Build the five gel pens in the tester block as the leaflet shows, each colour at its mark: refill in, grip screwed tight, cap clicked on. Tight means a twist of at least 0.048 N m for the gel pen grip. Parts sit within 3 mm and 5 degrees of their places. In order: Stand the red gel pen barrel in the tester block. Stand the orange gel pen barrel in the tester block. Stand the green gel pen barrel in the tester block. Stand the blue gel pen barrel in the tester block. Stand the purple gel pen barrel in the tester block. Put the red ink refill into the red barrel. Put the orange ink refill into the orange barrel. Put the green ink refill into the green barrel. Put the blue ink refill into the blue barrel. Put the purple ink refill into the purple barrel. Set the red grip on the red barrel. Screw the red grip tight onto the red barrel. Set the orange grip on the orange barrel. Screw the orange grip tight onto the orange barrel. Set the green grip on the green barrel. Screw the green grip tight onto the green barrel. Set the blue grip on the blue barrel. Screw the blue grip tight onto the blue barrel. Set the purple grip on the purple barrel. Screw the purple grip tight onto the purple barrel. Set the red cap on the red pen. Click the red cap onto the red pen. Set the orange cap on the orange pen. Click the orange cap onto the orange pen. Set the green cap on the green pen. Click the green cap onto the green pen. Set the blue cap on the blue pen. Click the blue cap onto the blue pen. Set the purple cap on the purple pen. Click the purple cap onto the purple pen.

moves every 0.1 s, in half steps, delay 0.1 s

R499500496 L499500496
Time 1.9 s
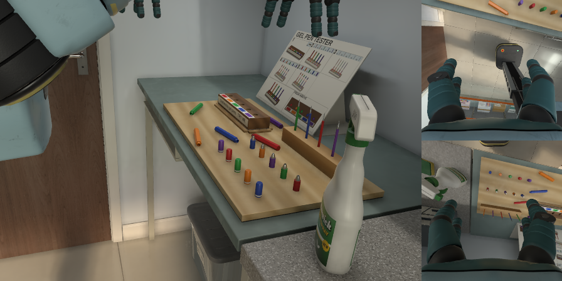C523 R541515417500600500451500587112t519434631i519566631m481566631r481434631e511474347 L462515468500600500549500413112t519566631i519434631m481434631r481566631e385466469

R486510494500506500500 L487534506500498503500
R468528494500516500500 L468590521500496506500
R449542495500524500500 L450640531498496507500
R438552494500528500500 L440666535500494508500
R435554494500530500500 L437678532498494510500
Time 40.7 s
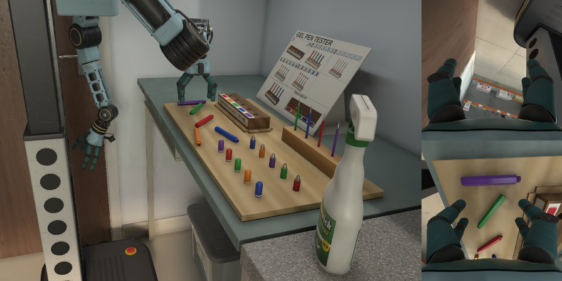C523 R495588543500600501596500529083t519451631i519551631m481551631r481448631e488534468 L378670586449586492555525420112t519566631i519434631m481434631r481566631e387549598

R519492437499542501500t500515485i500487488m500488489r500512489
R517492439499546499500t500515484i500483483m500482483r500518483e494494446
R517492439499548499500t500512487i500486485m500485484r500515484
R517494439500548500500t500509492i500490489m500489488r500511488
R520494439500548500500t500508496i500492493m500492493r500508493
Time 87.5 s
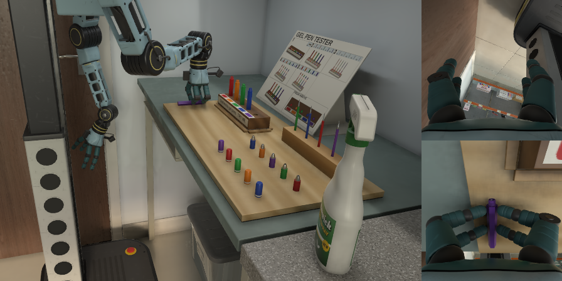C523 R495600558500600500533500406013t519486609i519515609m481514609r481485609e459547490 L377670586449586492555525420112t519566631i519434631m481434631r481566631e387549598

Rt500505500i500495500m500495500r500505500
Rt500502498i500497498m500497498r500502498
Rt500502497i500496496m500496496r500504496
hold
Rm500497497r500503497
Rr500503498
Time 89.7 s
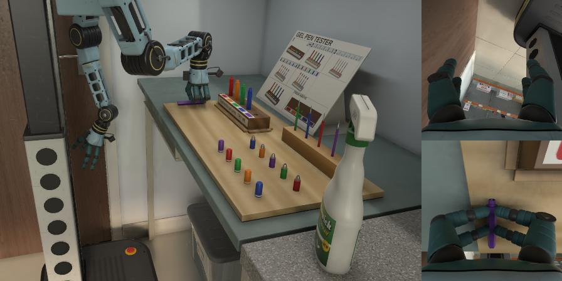C523 R495600558500600500533500406005t519490608i519511608m481510608r481490608e459547490 L378670586449586492555525420112t519566631i519434631m481434631r481566631e387549598

R497486497
R503472492505498493500
R512452481512494484500
R529434460524490470500
R547422436535484455500e492522378
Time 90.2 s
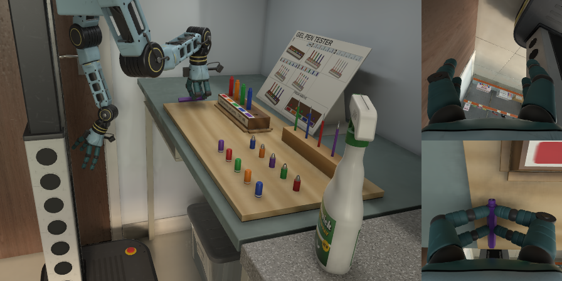C523 R496594557505600504535502406005t519490608i519511608m481510608r481489608e459548488 L378670586449586492555525420112t519566631i519434631m481434631r481566631e387549598

R562420414543480443500e488516341
R571420403546478434500e482500319
R577422398546478432500
R582424397547480430500
R583428395548480427500
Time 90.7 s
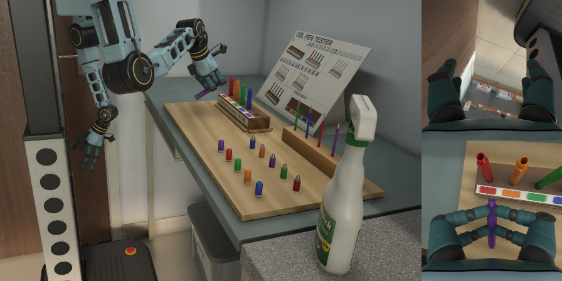C523 R511579540540585535550512414005t519490608i519511608m481510608r481490608e456550458 L377670586449586492555525420112t519566631i519434631m481434631r481566631e387549598

R585432394549480426500
R587438394549480426500
R589446393548480425500
R587462394546480426500
R586486395543482426500
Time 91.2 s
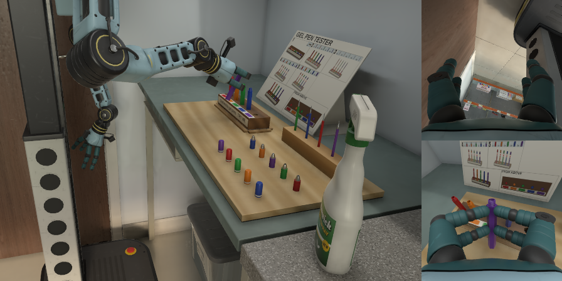C523 R529566520565541564566511426004t519490608i519510608m481510608r481490608e448536426 L377670586449586492555525420112t519566631i519434631m481434631r481566631e387549598

R571512412537486437500
R544536439528492453500e490536539
R521540467519496470500i500489492m500489492r500512490
R505528488
hold
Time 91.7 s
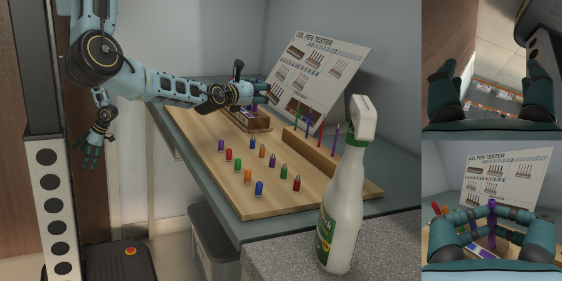C523 R541569507567502574574501433004t519490608i519510608m481510608r481490608e446537426 L378670586449586492555525420112t519566631i519434631m481434631r481566631e387549598

hold
hold
R500500500
hold
R503502503499498499500
R504502507
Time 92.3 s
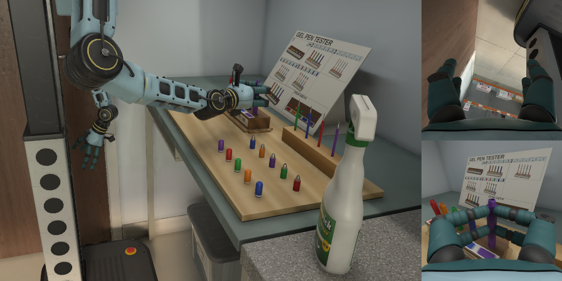C523 R541570506567500574574500433004t519490608i519510608m481510608r481490608e445538428 L378670586449586492555525420112t519566631i519434631m481434631r481566631e387549598

R504504507499498499500
R501506504
R500510500
R500512500
R500510500
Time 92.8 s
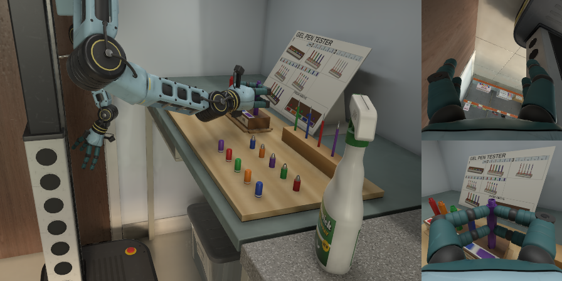C523 R542571507566500575575500434004t519490608i519510608m481510608r481489608e447539429 L378670586449586492555525420112t519566631i519434631m481434631r481566631e387549598

hold
hold
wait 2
R497500500
R497510500
R499526501
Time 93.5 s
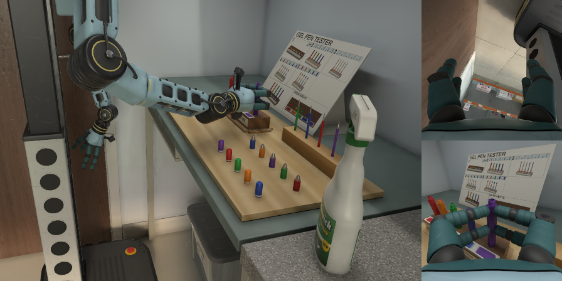C523 R542572507566500575575500434005t519490608i519511608m481510608r481489608e447539430 L377670586449586492555525420112t519566631i519434631m481434631r481566631e387549598

R500538500
R500540500
R499532499t500504497i500494496m500494496r500507495
Rt500500499i500500499m500500499r500501500
Rt500498500i500502500m500502500r500498500
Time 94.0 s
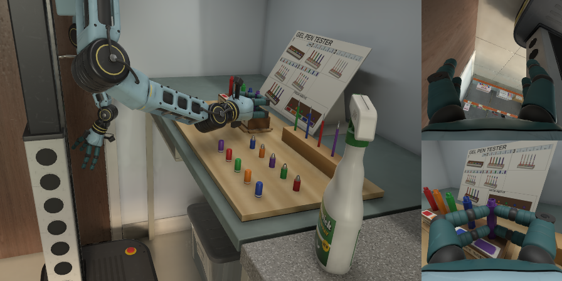C523 R542579507566500575575500434005t519490608i519511608m481511608r481489608e448541433 L377670586449586492555525420112t519566631i519434631m481434631r481566631e387549598

Rt500496500i500504500m500504500r500495500
Rt500491500i500509500m500509500r500491500
R499500501i500508500r500491500
Rt500495500r500495500
Ri500502500
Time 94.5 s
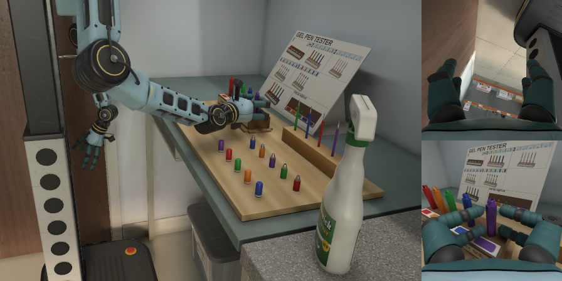C523 R542580507566500575575500434022t519481608i519519609m481519608r481481609e448541433 L378670586449586492555525420112t519566631i519434631m481434631r481566631e387549598

Rt500500501m500501501
Rt500500501
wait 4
R500500500
hold
hold
R488486489
R480468481
R480440481
R486416488
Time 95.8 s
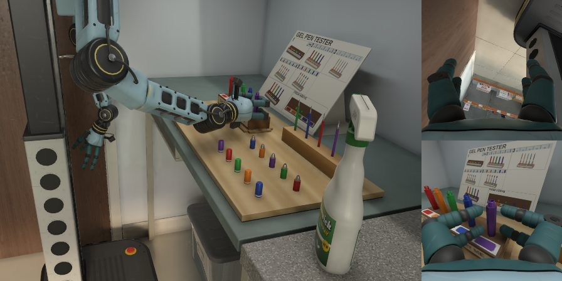C523 R540578506566500575575500434024t519480609i519520609m481520609r481480609e446540431 L378670586449586492555525420112t519566631i519434631m481434631r481566631e387549598

R493412495
R497422500
R499448501
hold
hold
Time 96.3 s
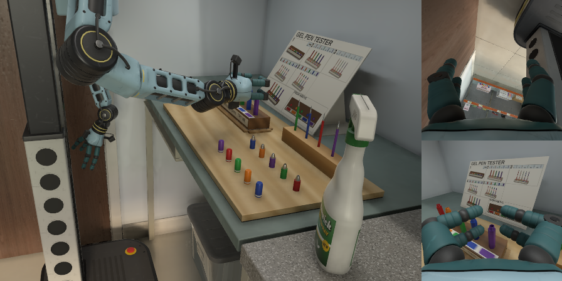C523 R539563504566501575575500434024t519480609i519520609m481520609r481480609e444534423 L377670586449586492555525420112t519566631i519434631m481434631r481566631e387549598

hold
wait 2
Rt500498502i500502503m500501502r500498503
Rt500489513i500511514m500511513r500489514
Rt500474520i500528521m500528521r500472521
Rt500464518i500539519m500539519r500461519
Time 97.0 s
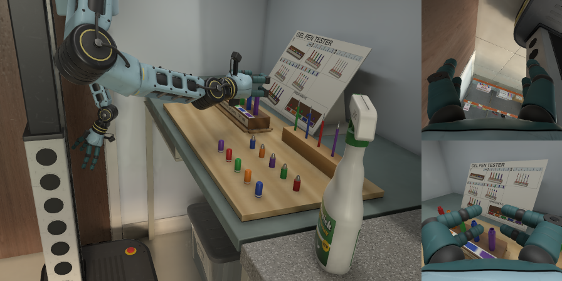C523 R539562504566500575575500434030t519477614i519523613m481523613r481477613e444534423 L377670586449586492555525420112t519566631i519434631m481434631r481566631e387549598

Rt500466509i500534510m500534510r500466510
Rm500521502
Ri500510499m500510499r500490499
hold
Ri500502500m500502500r500498500
